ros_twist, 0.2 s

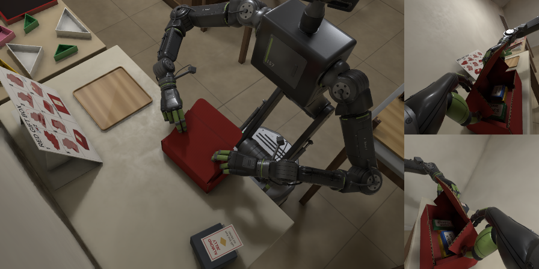R 458 -113 120, 14 58 -81, 49 67 56, 55, tips 15 12 124, 24 82 125, 6 82 125, -10 40 66, -22 39 60. L 440 95 121, 22 -55 -80, -58 59 -56, 55, tips 15 -12 124, 24 -82 125, 6 -82 125, -10 -40 66, -21 -39 60. Base. Camera 881 418 1171, -37 -37 -85, -76 65 5

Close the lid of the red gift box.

right_twist: {linear: {x: 0.005, y: -0.046, z: 0.064}, angular: {x: -0.03, y: 0.01, z: -0.02}}
right_gripper: {position: 0.077}
right_thumb: {thumb_x: -0.001, thumb_y: -0.076, thumb_z: 0.000}
right_index: {index_x: -0.002, index_y: 0.071, index_z: 0.001}
right_middle: {middle_x: 0.000, middle_y: 0.060, middle_z: 0.000}
right_ring: {ring_x: 0.000, ring_y: 0.000, ring_z: 0.000}
right_little: {little_x: 0.000, little_y: 0.000, little_z: 0.000}
left_twist: {linear: {x: 0.000, y: 0.000, z: 0.000}, angular: {x: 0.00, y: 0.00, z: 0.00}}
left_gripper: {position: 0.053}
left_thumb: {thumb_x: 0.000, thumb_y: 0.000, thumb_z: 0.000}
left_index: {index_x: 0.000, index_y: 0.000, index_z: 0.000}
left_middle: {middle_x: 0.000, middle_y: 0.000, middle_z: 0.000}
left_ring: {ring_x: 0.000, ring_y: 0.000, ring_z: 0.000}
left_little: {little_x: 0.000, little_y: 0.000, little_z: 0.000}
cmd_vel: {linear: {x: 0.000, y: 0.000}, angular: {z: 0.00}}
